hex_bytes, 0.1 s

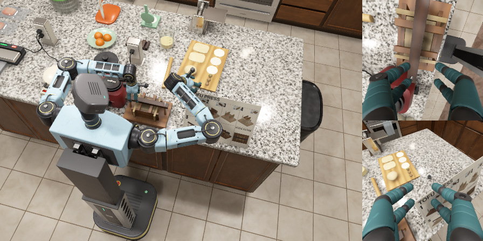R 122 1216 939, 53 68 50, 68 0 -73, 34, tips 18 -25 131, 19 25 131, -19 25 131, -19 -25 131. L -218 1371 952, 1 100 1, -6 2 -100, 47, tips 19 32 131, 19 -31 131, -19 -31 131, -19 32 131. Base. Camera 1576, 4 87 50, 100 -4 0

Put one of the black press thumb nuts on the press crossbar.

800800800800800800B158008008008008008008008008008008008006D08207E97E9819749A188007C07FF80083F80C80083F7FF8007BC80C800800800
